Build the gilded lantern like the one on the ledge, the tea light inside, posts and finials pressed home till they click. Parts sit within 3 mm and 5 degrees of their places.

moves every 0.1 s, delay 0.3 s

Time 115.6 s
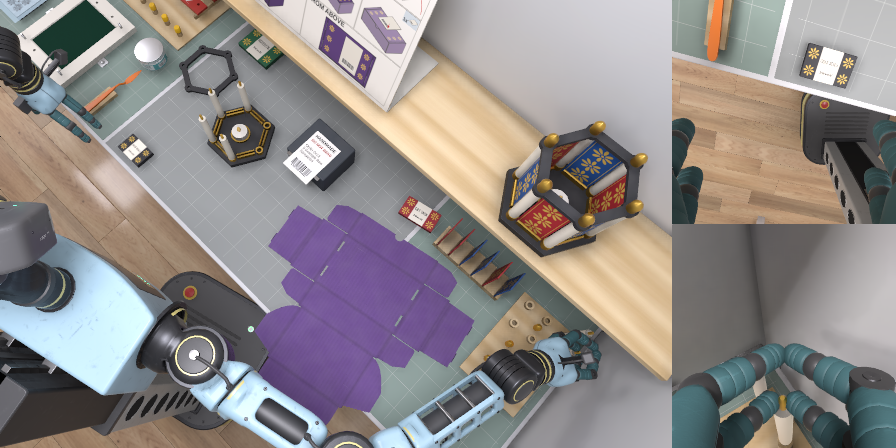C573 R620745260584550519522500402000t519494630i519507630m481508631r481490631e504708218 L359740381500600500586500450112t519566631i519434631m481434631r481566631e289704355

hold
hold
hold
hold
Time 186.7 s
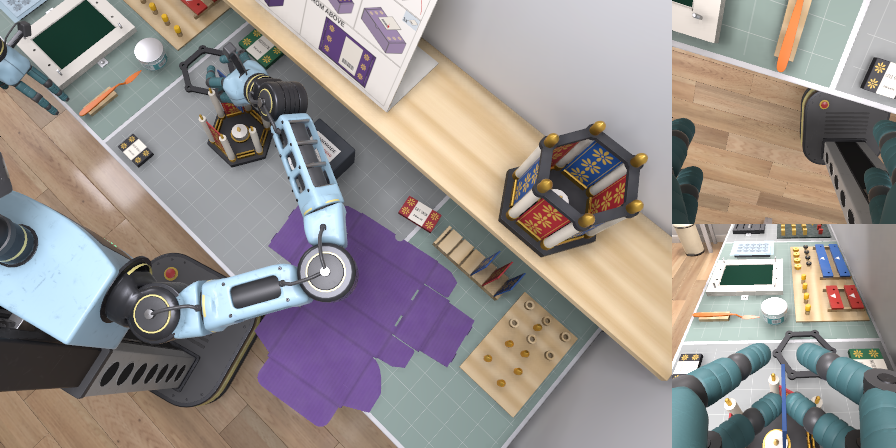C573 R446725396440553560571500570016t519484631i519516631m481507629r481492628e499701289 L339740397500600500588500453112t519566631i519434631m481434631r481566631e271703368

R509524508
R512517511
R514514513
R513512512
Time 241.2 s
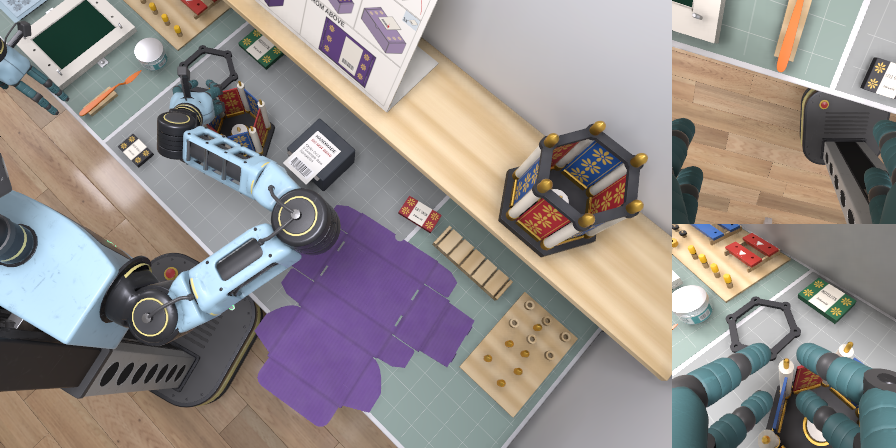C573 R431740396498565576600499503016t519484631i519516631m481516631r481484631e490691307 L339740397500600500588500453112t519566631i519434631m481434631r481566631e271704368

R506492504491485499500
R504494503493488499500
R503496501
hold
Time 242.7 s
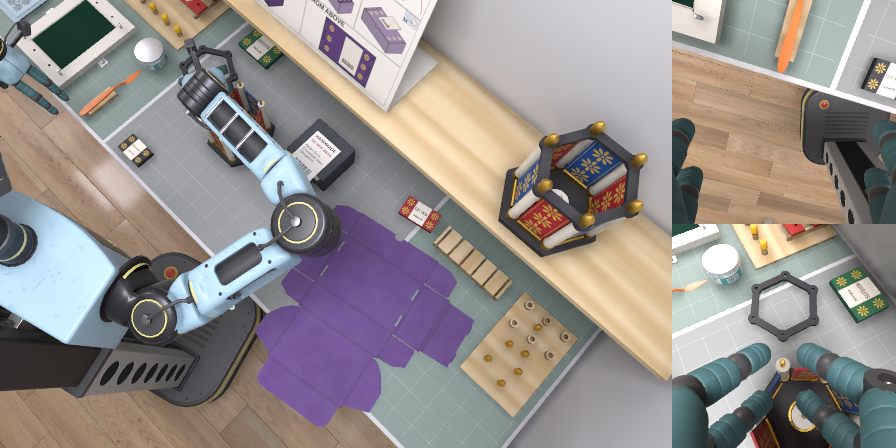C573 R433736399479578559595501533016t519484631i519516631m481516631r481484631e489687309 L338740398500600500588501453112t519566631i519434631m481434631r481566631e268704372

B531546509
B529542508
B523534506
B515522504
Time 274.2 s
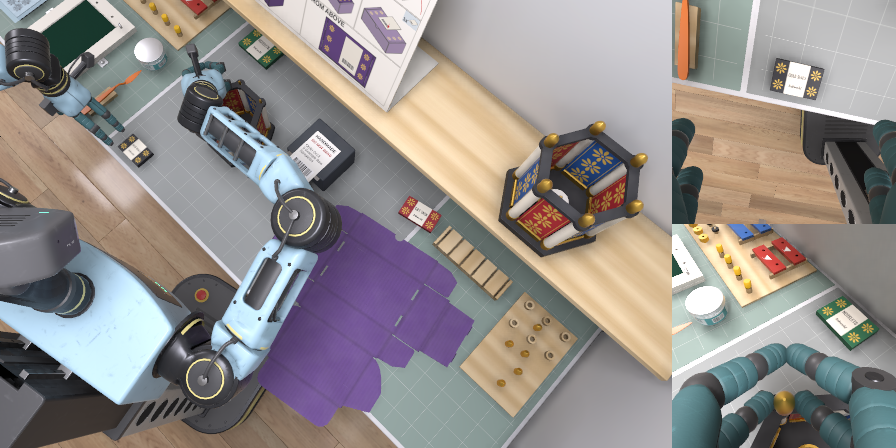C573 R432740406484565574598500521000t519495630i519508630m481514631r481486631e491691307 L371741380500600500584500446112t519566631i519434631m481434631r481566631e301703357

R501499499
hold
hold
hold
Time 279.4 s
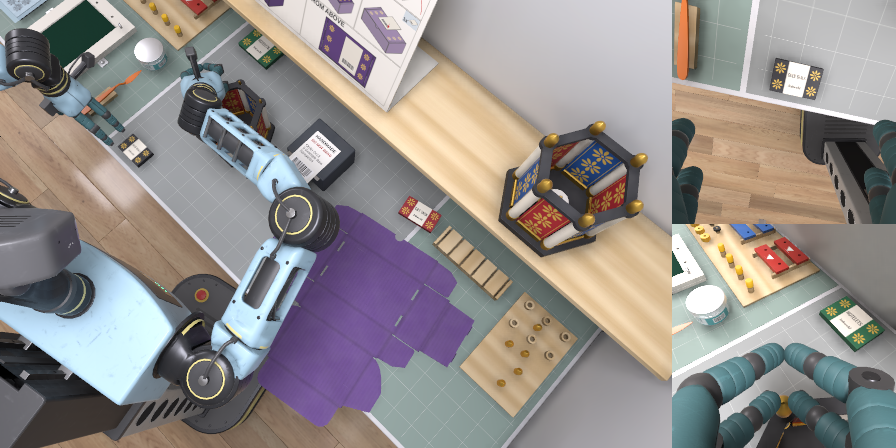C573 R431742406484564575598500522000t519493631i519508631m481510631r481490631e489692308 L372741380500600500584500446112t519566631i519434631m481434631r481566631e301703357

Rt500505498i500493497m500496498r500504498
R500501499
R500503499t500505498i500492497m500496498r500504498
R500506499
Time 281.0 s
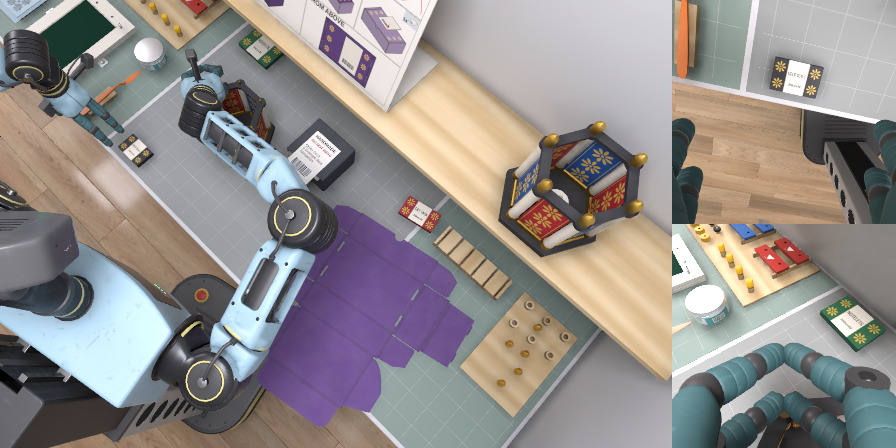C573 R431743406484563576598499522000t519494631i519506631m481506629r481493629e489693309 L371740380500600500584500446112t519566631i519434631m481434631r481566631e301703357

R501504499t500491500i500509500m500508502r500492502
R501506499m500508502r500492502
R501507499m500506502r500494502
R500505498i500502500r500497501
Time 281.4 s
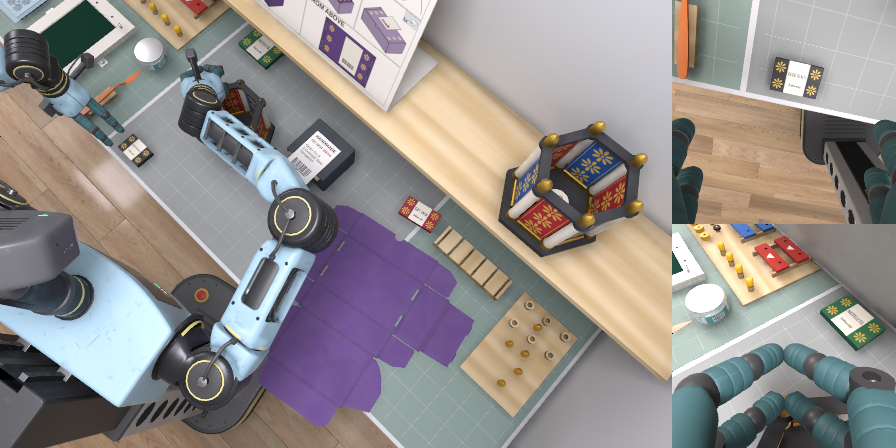C573 R431743406484564575598500522001t519491631i519508630m481509629r481492630e489693309 L371741380500600500584500446112t519566631i519434631m481434631r481566631e301703357

R500504498m500501500
Rt500501500m500499500r500501500
Ri500499500r500502499
R500498499
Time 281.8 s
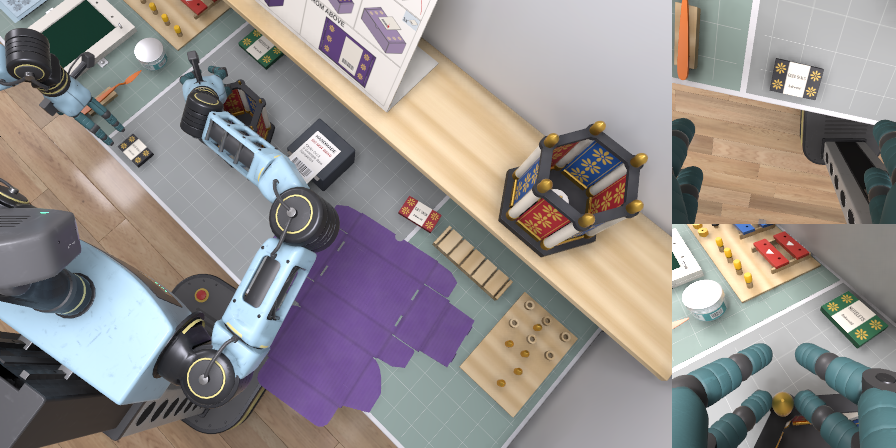C573 R431745406484564575598500522014t519485631i519515631m481515631r481484632e489693309 L371741380500600500584500446112t519566631i519434631m481434631r481566631e301703357

R500495498m500499500r500503499
R500491498i500499500
R500488498
R501487498r500503499
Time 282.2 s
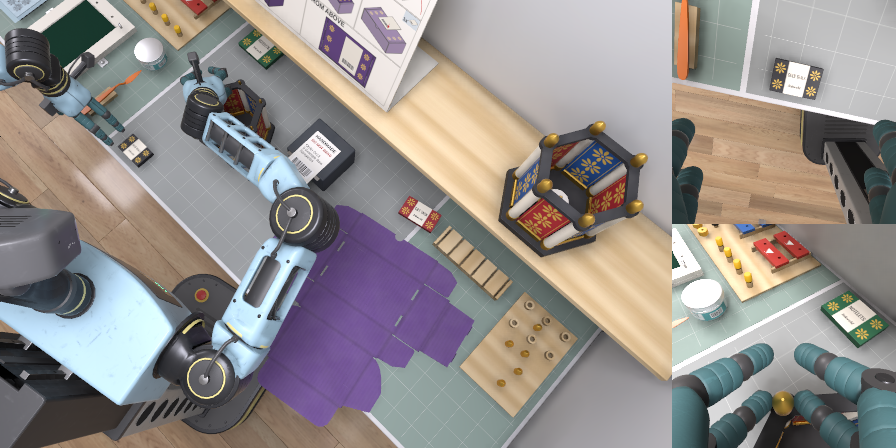C573 R431745406484564575598500522012t519486631i519514631m481515631r481484631e489694309 L372740380500600500584500446112t519566631i519434631m481434631r481566631e301703357

R501490498r500501500
hold
R500498499
R500499499
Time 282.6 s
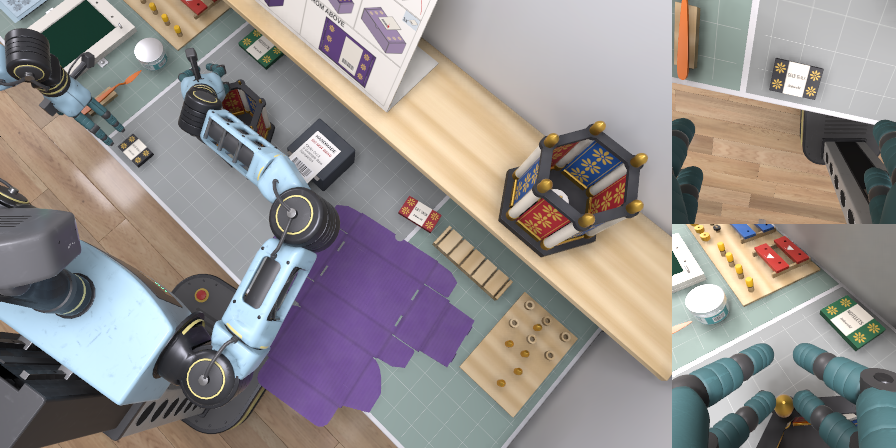C573 R431742406484564575598500522011t519486631i519514631m481514631r481487631e490692308 L372740380500600500584500446112t519566631i519434631m481434631r481566631e301703357

hold
hold
hold
R505490495t500494500i500507500m500507500r500493500
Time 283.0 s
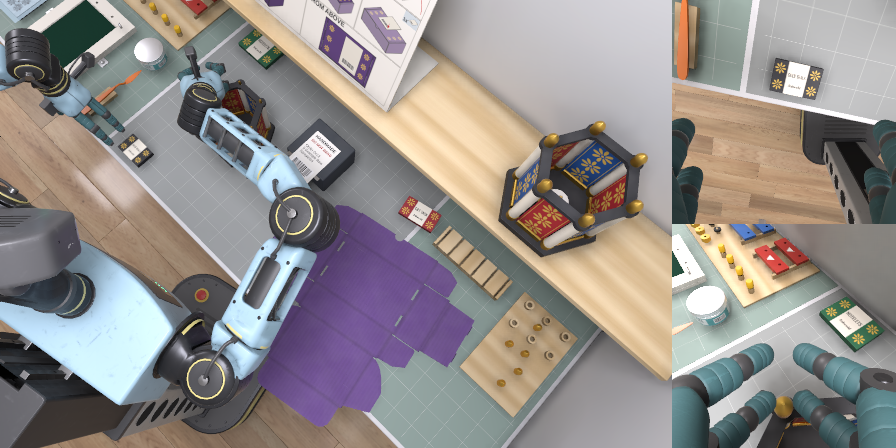C573 R431741406484564575598500522011t519486631i519514631m481514631r481487631e490692308 L372741380500600500584500446112t519566631i519434631m481434631r481566631e301703357

R512482490500502500500
R526480479500506500500
R539485468500511500500
R549494460500514500500t500499500e534488467
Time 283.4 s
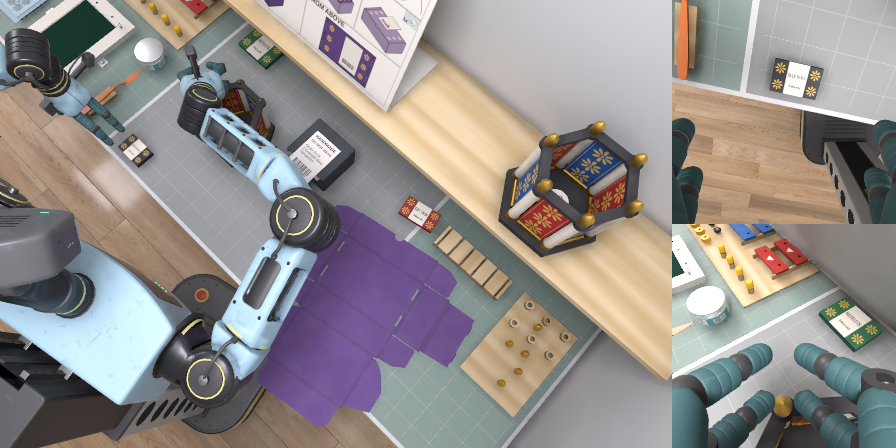C573 R432740406484564575598499521016t519483631i519516631m481516631r481484631e490691308 L371741380500600500584500446112t519566631i519434631m481434631r481566631e301703357

R555501457500515500500e536490462
R556506456500514500500
R556510455500514500500
R556511455499514500500
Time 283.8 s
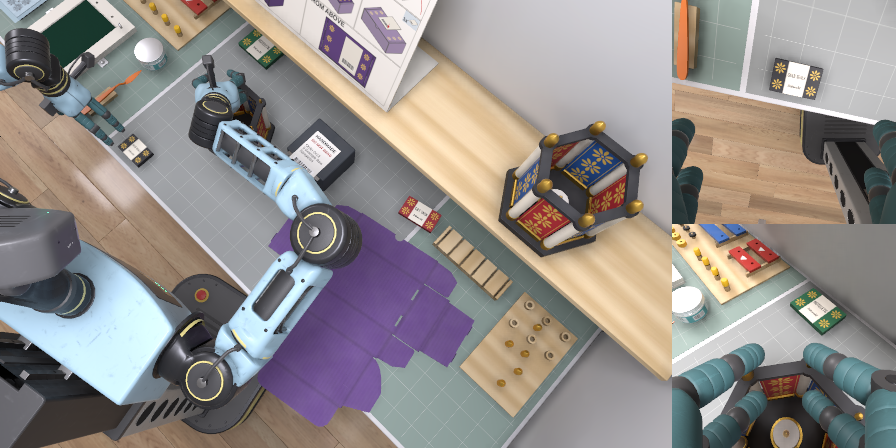C573 R447736395494564577600500508024t519480631i519520631m481521631r481480631e501686297 L372740380500600500584500446112t519566631i519434631m481434631r481566631e301704357

R557513455499514500500
R557513455499514500500e526507453
R557514455499514500500
R557514456500513500500
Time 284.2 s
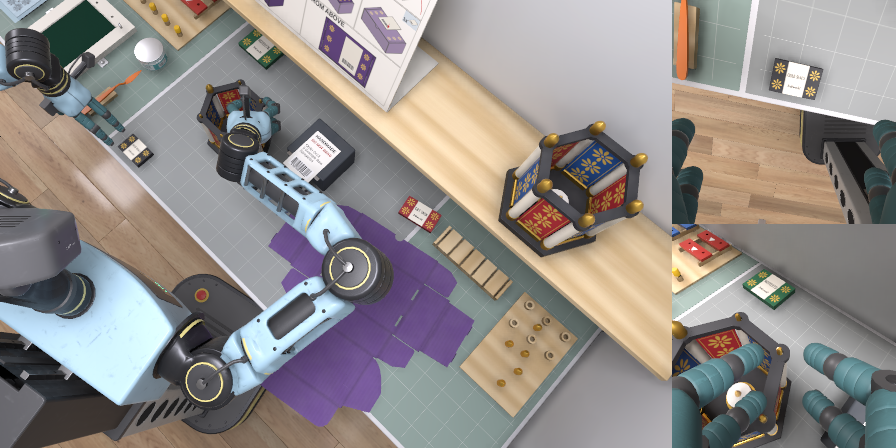C573 R463738382504564577600500495025t519480631i519521631m481521631r481480631e510687287 L372741380500600500584500446112t519566631i519434631m481434631r481566631e301704357

R556514456499513500500
R556515456499513500500
R556514455499514500500e510516444
R557515455500514499500e506518442
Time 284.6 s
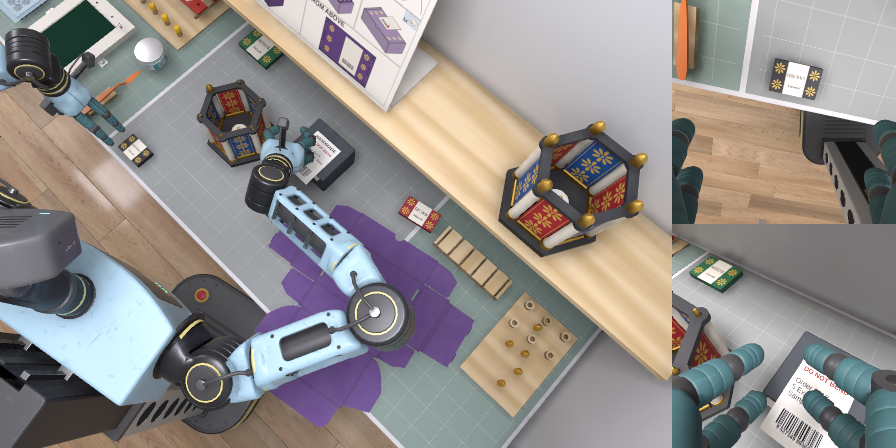C573 R484743366517564575598500478025t519480631i519521631m481521631r481480631e520692266 L372740380500600500584500446112t519566631i519434631m481434631r481566631e301704357

R556514455500514499500e501520444
R556514455500514500500e497521442
R556514455499514500500
R555513454499514500500
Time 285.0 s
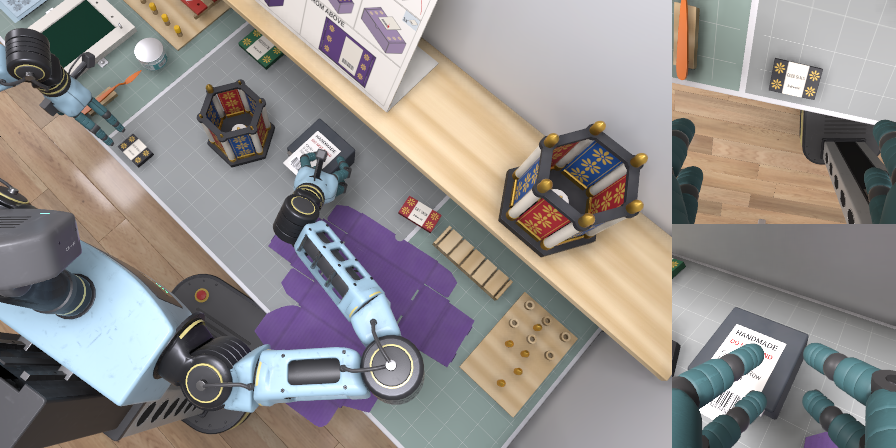C573 R503748352528564572593500464025t519480631i519521631m481521631r481480631e523698247 L372740380500600500584500446112t519566631i519434631m481434631r481566631e301704357

R554513453499514500500
R553512452500514500500
R552512451500514499500
R551512450500514499500
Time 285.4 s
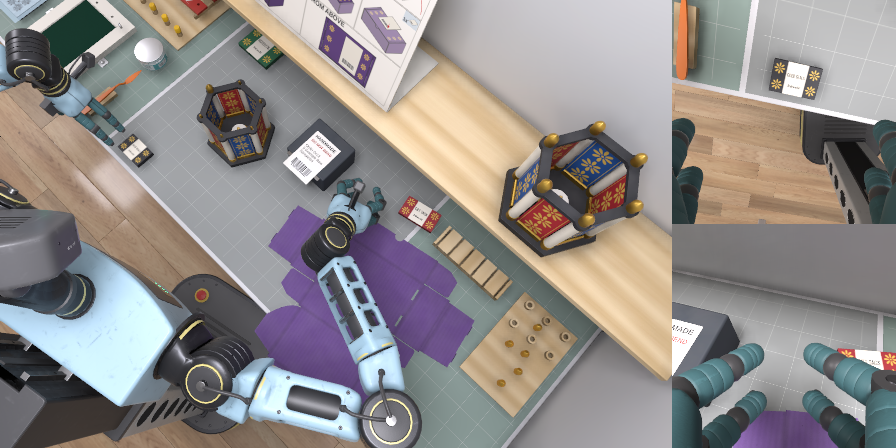C573 R521752338538564567587500450025t519480631i519521631m481521631r481480631e520705228 L372740380500600500584500446112t519566631i519434631m481434631r481566631e301704357

R550511450499514499500e474520461
R550511450499514500500
R550511450500514500500
R549511449500514500500
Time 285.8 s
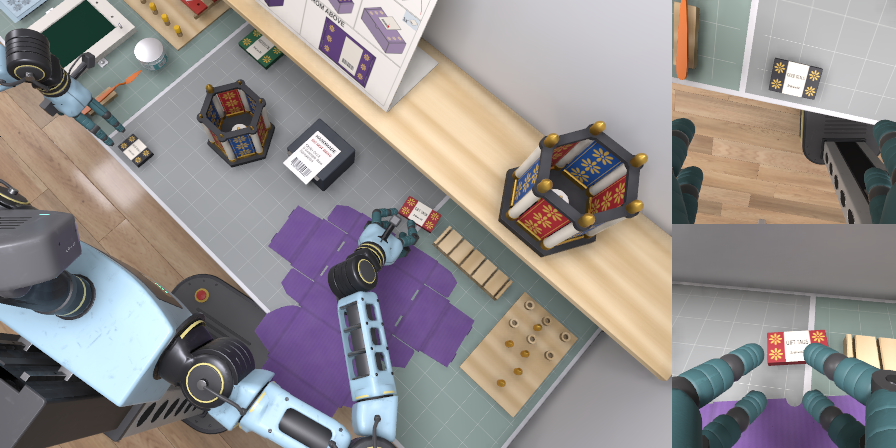C573 R536756324547564561579500439025t519480631i519521631m481521631r481480631e514711216 L372740380500600500584500446112t519566631i519434631m481434631r481566631e301704357

R549511449500514500500e478510478
R549510449500514499500e481509483
R549511449500514500500e483508485
R550511449500514500500e487505489
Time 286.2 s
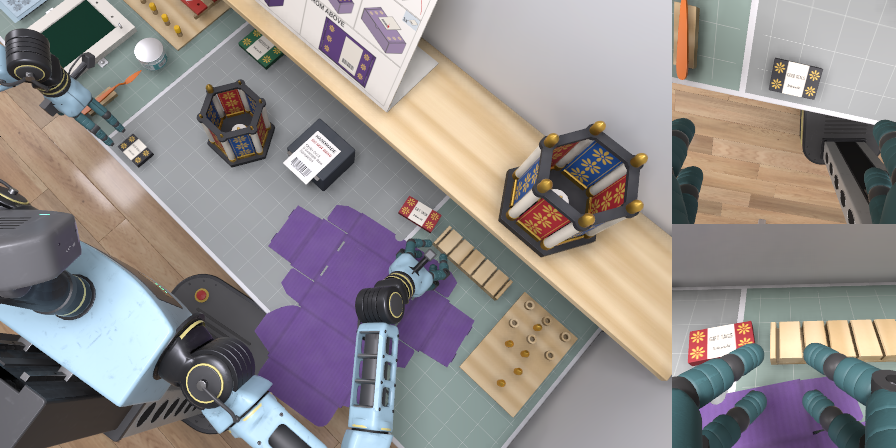C573 R553760307555564553569501427025t519480631i519521631m481521631r481480631e505716205 L372740380500600500584500446112t519566631i519434631m481434631r481566631e301704357

R550511449499514500500e491504493
R549511449499514499500
R549511449499514499500
R547511451500513499500
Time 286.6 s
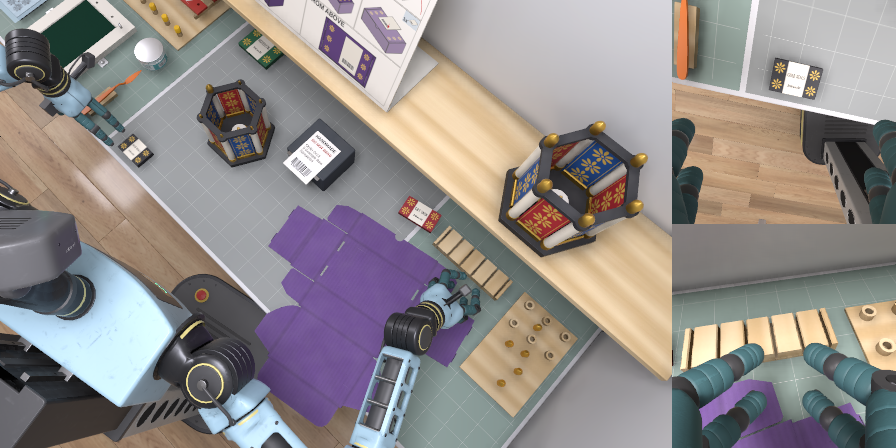C573 R570763291563564544557501418025t519480631i519521631m481521631r481480631e499719200 L372740380500600500584500446112t519566631i519434631m481434631r481566631e301703357

R544511454500512500500e504499503
R536509462500509499500e504500503
R527507472e503502503
R516504483e502501502
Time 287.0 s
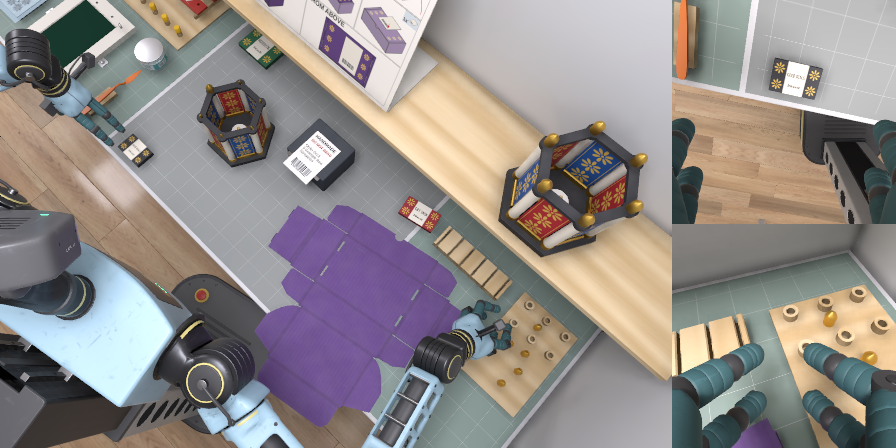C573 R586768274569564534544500410025t519480631i519521631m481521631r481480631e498718199 L372740380500600500584500446112t519566631i519434631m481434631r481566631e301704357

Re501500501
hold
hold
hold
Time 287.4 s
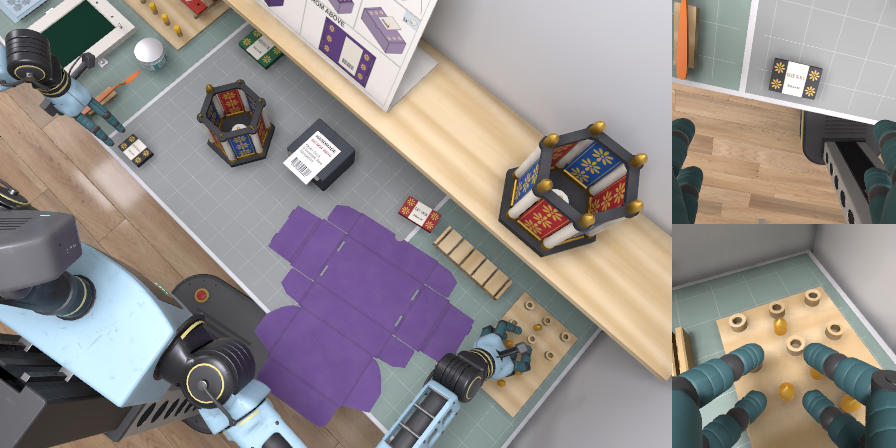C573 R595770265571564530539500408025t519480631i519521631m481521631r481480631e499719200 L372740380500600500584500446112t519566631i519434631m481434631r481566631e301703357

hold
hold
R498499501
hold
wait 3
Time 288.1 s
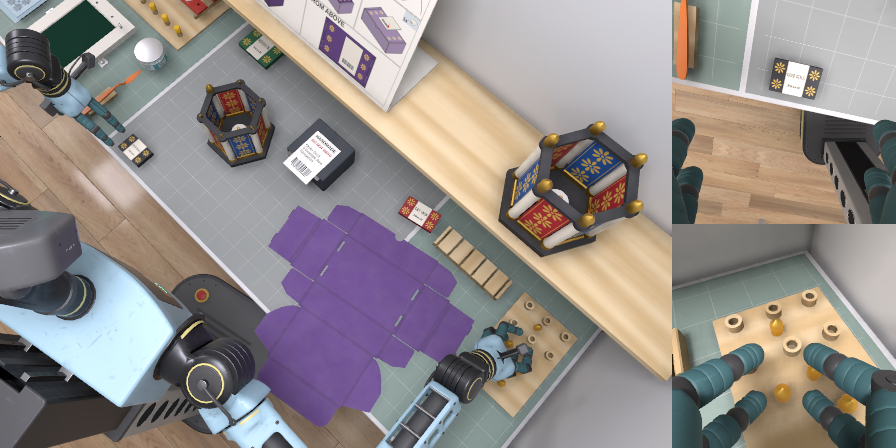C573 R595770265571564530538500408025t519480631i519521631m481521631r481480631e499719200 L372740380500600500584500446112t519566631i519434631m481434631r481566631e301703357

R503507501
R507515503
R509519504
R508519503
R505515502
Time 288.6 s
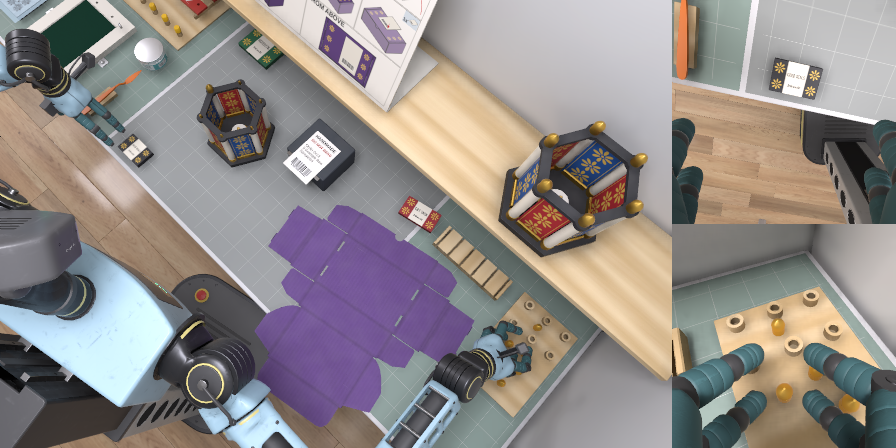C573 R595771265571564530538500408025t519480631i519521631m481521631r481480631e500718200 L372740380500600500584500446112t519566631i519434631m481434631r481566631e301703357

R502511501
hold
hold
hold
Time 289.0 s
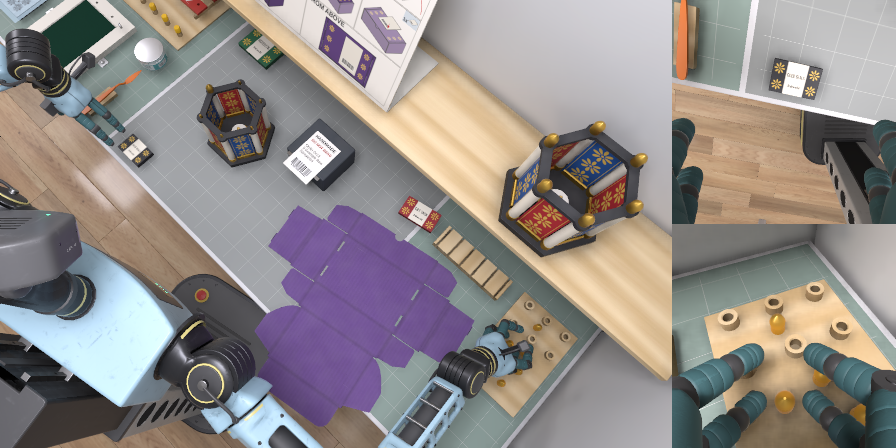C573 R598777266571564530538500408025t519480631i519521631m481521631r481480631e503718203 L372740380500600500584500446112t519566631i519434631m481434631r481566631e301703357

hold
R500500499t500504500i500495500m500494500r500505500
R500501499
Rt500504500m500494500r500505500
Rt500504500i500495500m500494500r500505500
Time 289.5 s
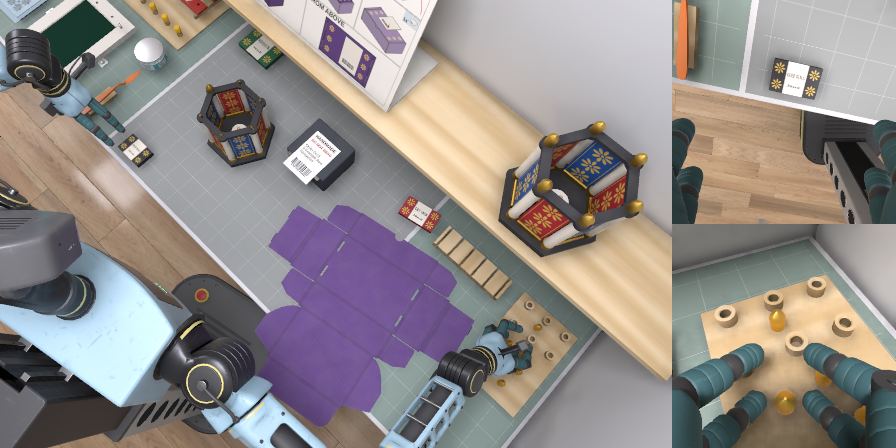C573 R599779267571564530538500408023t519480631i519520631m481520631r481480631e504717204 L372740380500600500584500446112t519566631i519434631m481434631r481566631e301703357

Rt500504500i500495500m500494500r500505500
Rt500504500m500494500r500505500
Rt500504500i500495500m500499499r500500499
Rt500504500i500495500m500500499r500500499
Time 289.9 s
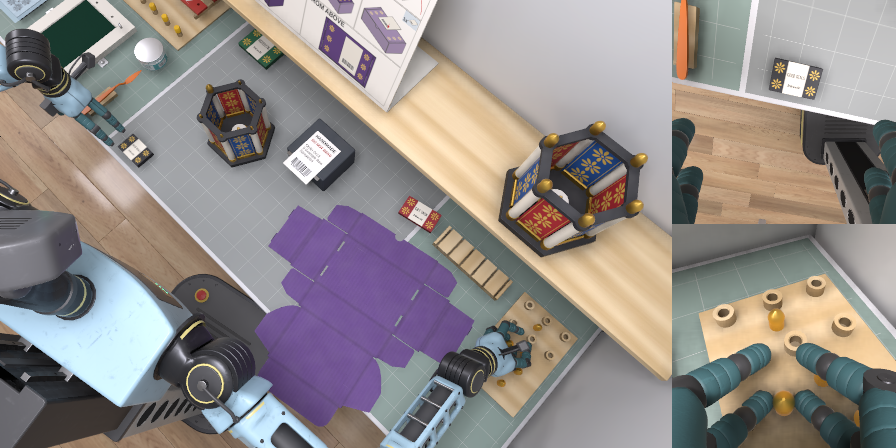C573 R599779267571564530538500408014t519485631i519515631m481514632r481485631e504717204 L372740380500600500584500446112t519566631i519434631m481434631r481566631e301703357

Rt500504500i500495500
Rt500504500i500495500
Rt500504500i500495500
Rt500504500
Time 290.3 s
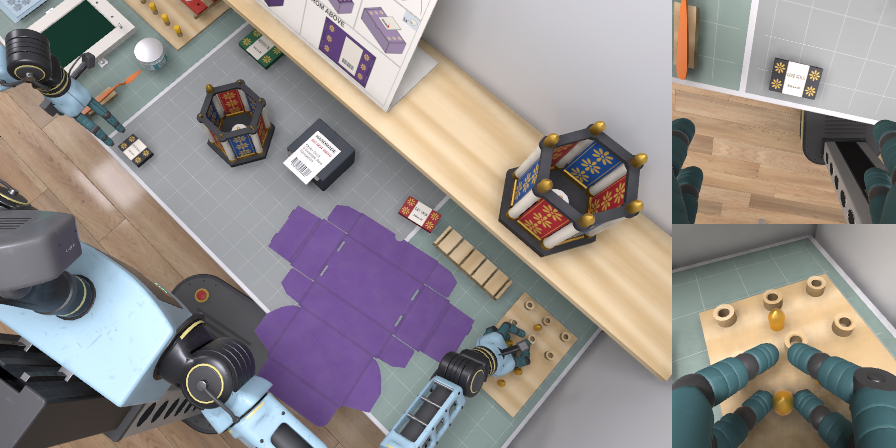C573 R599779267571564530538500408003t519490631i519509631m481514632r481485631e504717204 L372740380500600500584500446112t519566631i519434631m481434631r481566631e301703357

Rt500502499i500496498m500493498r500506499
Rr500505498
R499496500
R499491500
R498483499m500495498
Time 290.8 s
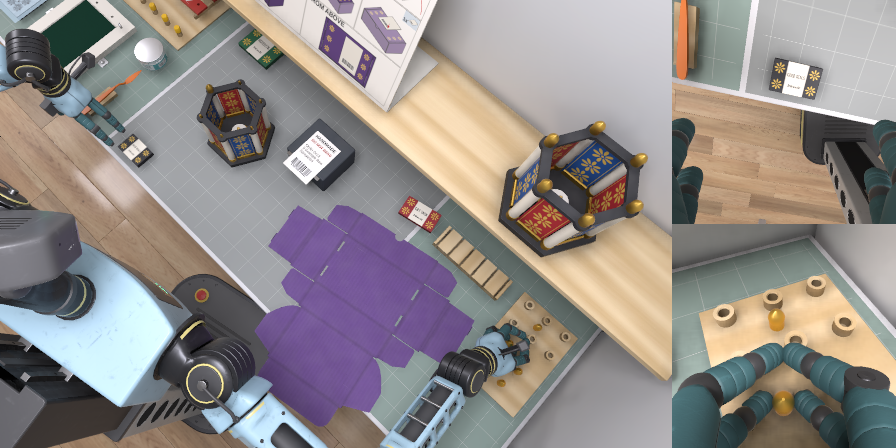C573 R599779267571564530538500408000t519493631i519506632m481514631r481485631e504717204 L372740380500600500584500446112t519566631i519434631m481434631r481566631e301703357

R499477499
R499480499
hold
hold
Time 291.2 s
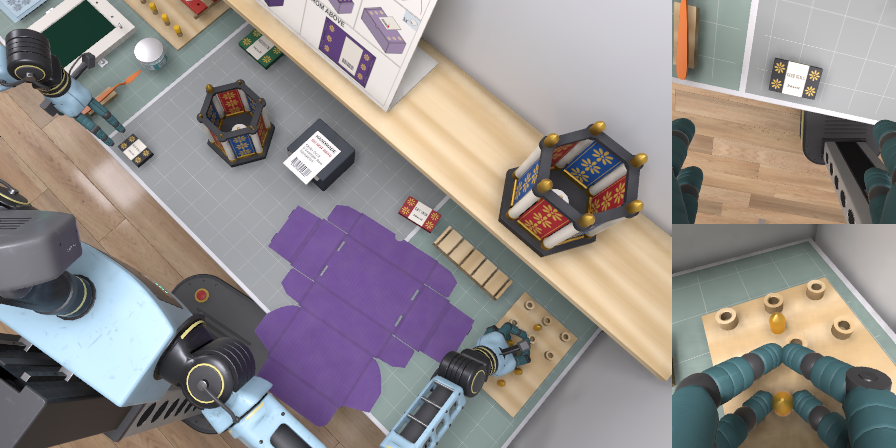C573 R599777267571564530538500408000t519493631i519506631m481513631r481485631e504717204 L372740380500600500584500446112t519566631i519434631m481434631r481566631e301703357

hold
hold
R491495507
R481492516500498500500
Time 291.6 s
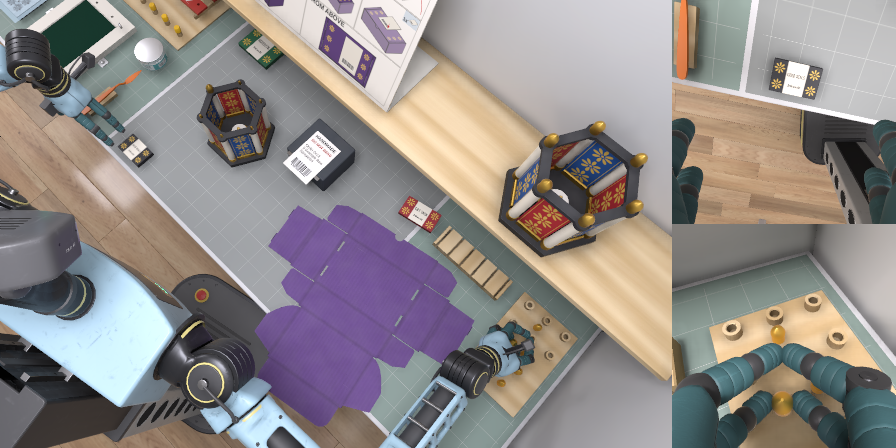C573 R599772267571564530538500408000t519493631i519506631m481513631r481485631e503717203 L372740380500600500584500446112t519566631i519434631m481434631r481566631e301703357

R468487527500495500500
R459485536500491500500
R453484542500488500500e494502495
R450485545500487500500e496503497
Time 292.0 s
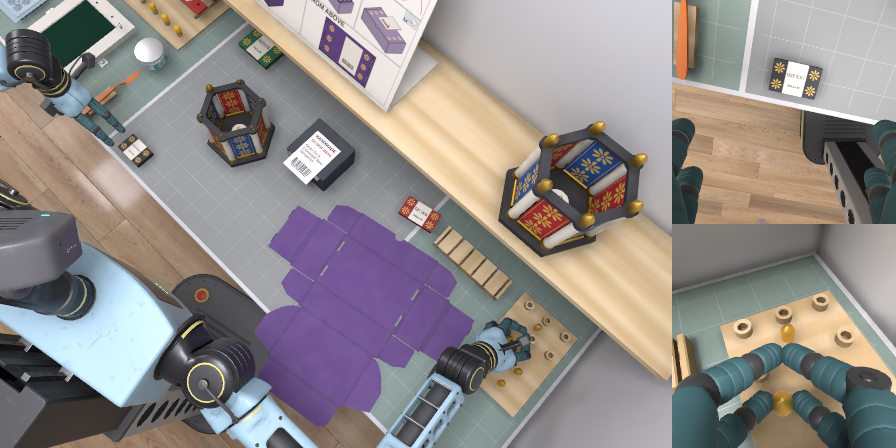C573 R595771270571564530539500408000t519493631i519506631m481513631r481485631e502717202 L372740380500600500584500446112t519566631i519434631m481434631r481566631e301703357

R448486546500486501500e498501498
R447487546500486501500e502500502
R447488546501486501500e505499505
R447489547501486500500e508497507
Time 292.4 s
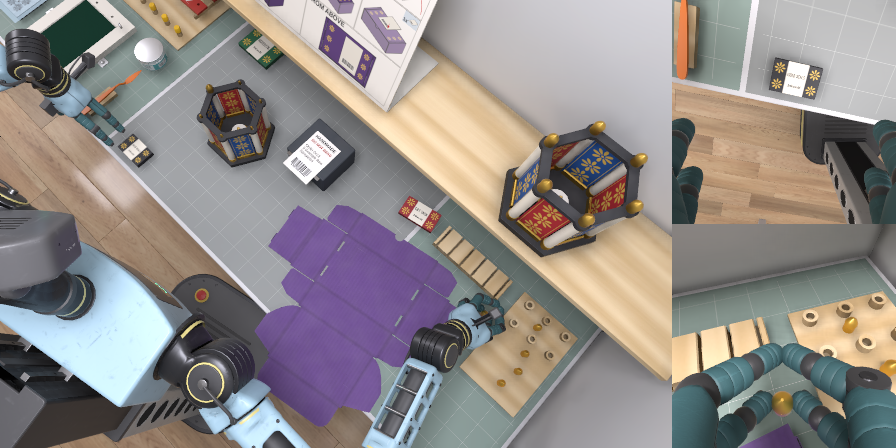C573 R581766283567564538550499414000t519493631i519506631m481513631r481485631e501717201 L372740380500600500584500446112t519566631i519434631m481434631r481566631e301703357

R447489547501485500500e512495512
R447489547500485500500e515493514
R447490547500485501500e518492518
R448490547500486501500e521491522
